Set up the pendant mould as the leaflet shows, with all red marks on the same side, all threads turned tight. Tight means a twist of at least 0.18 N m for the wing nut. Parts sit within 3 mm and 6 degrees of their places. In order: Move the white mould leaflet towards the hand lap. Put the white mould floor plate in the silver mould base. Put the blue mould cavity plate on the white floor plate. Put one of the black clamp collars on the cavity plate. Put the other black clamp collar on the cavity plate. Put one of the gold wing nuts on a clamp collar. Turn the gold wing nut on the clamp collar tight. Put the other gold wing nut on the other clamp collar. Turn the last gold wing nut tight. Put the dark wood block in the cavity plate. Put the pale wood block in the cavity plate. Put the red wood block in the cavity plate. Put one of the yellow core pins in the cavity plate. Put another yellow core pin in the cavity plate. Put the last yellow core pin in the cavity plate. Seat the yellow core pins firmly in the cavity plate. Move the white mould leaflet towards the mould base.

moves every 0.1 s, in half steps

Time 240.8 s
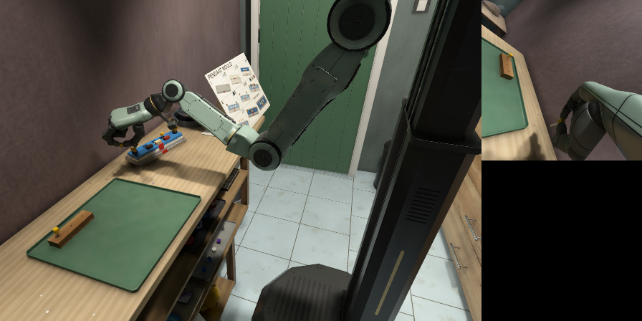C532 R396614462457589512415464460001t522541629i524569631m508553580r487549572e516608436

R528506617511512471500
R524506618512514467500
R524506618512514465500
R527510613510510472500
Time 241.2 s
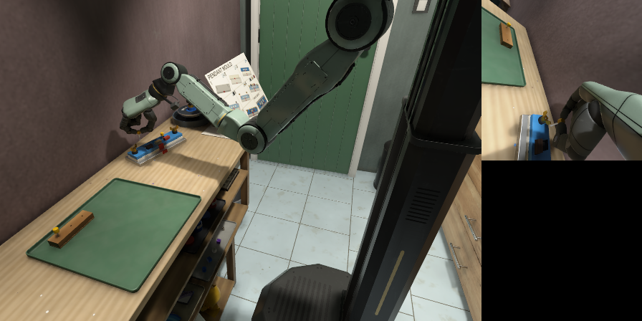C532 R402616489480596522406489467001t522541629i524569631m508553580r487549572e508600448

R527514607506506485500
R521522584
R515528552
R508524525
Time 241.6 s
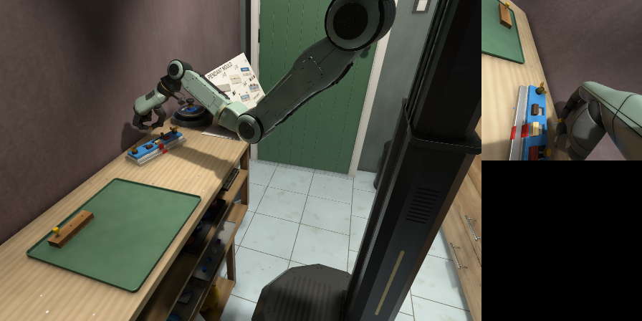C532 R407622505485596523406493468001t522541629i524569631m508553580r487549572e507596456

hold
hold
hold
hold
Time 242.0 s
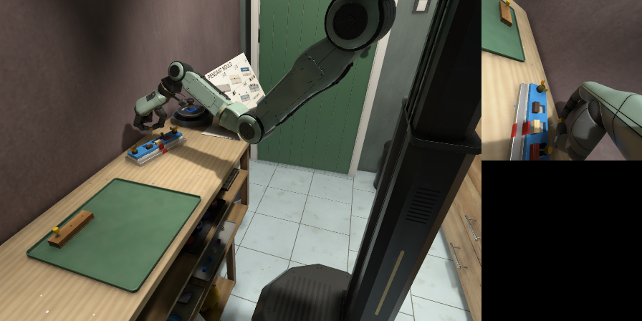C532 R407622505485596524405493468001t522541629i524569631m508553580r487549572e507596456

hold
hold
R502508499494498502500
R505518496491496503500
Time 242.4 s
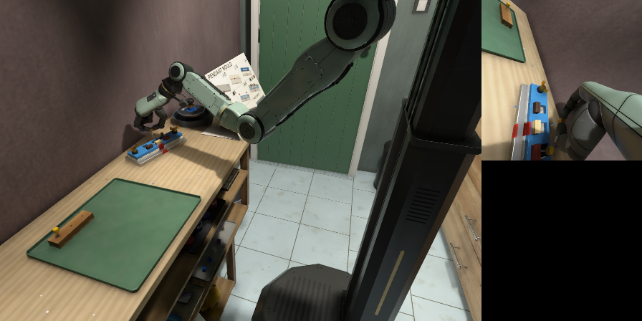C532 R407623505484596521406491467001t522541629i524569631m508553580r487549572e507596457

R506526498
R502528499
R499522498
R499516498
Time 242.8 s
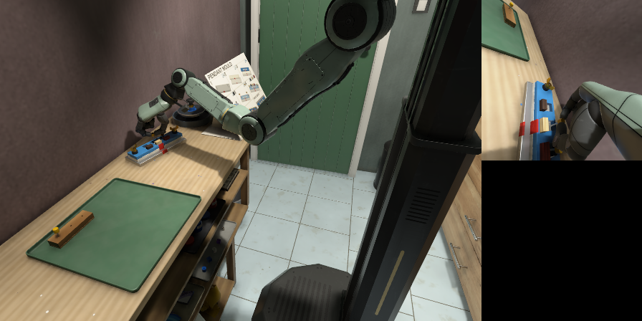C532 R408629505483597520406490467001t522541629i524569631m508553580r487549572e509597456

R500512500t502503499r500501499
R499508503
R496504501
R498502501
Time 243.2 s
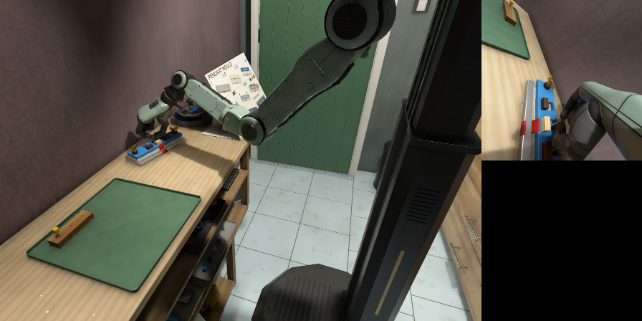C532 R407630505483597520406490467001t523541628i524569631m508553580r487550571e509598456

R500504500
R500504500
R500502500
hold
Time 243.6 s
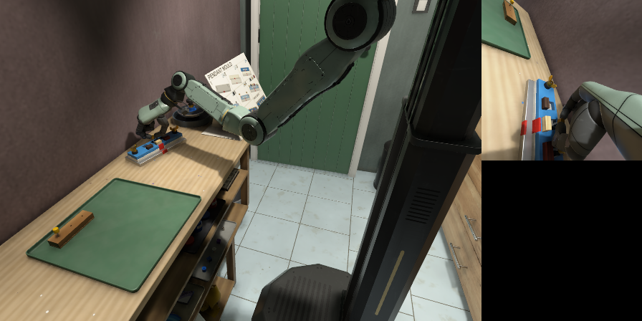C532 R407631505483597520406490467001t523541628i524569631m508553580r487550571e509598456

hold
R499504498
R501508497503498501500
R501508496506498500500
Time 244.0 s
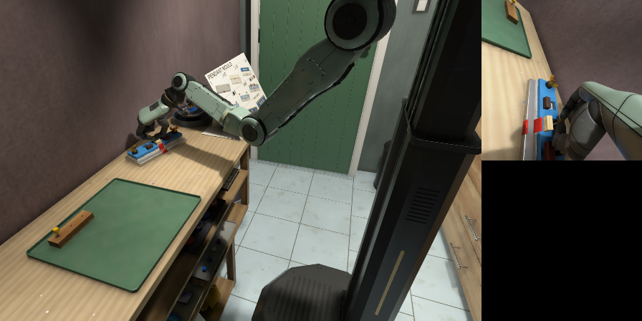C532 R407632505482596521406490466001t523541628i524569631m508553580r487550571e510598456

R500506494506500500500
R500504494504500501500
R501504497
R499502504t500502499i501497498
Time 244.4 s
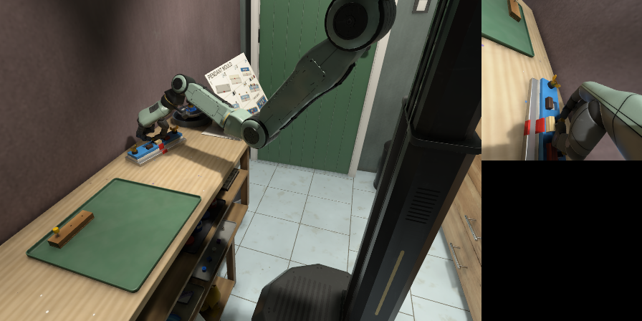C532 R407633504482596524407491466001t523541628i524569631m508553580r487550571e510599454

R499502509
hold
hold
hold
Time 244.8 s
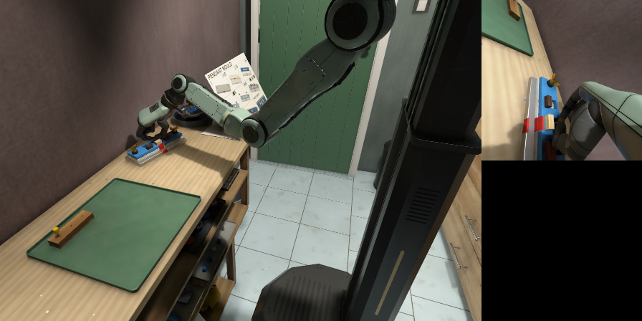C532 R407633505482596523406491466001t523541628i525568630m508553580r487550571e510599455

hold
hold
hold
hold
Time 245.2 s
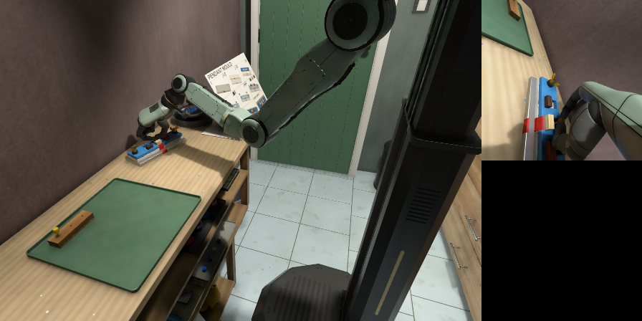C532 R407633505482596524406491466001t523541628i525568630m508553580r487550571e510599455

R501502502t500501500i500498499m500500501
Rr500499501
Ri500499500m500499502r500499502
Rm500499503r500499503
